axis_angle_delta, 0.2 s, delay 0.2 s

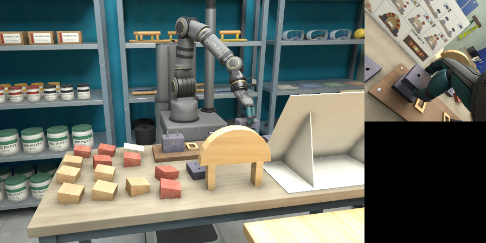R 418 168 108, 0 1 -100, 100 0 0, 44, tips 13 11 105, 18 67 105, 3 67 105. Base. Camera 1356 -249 423, -94 17 -30, 18 98 -1

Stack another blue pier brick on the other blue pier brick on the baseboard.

position: 0.1 0.0 -4.1; rotation: 0.57 -0.81 0.15 0.2; gripper: 2.9; thumb: 0.2 2.7 -0.6; index: -0.1 -1.9 -0.4; middle: 0.0 -1.1 -0.3
base: 0.0 0.0 0.0
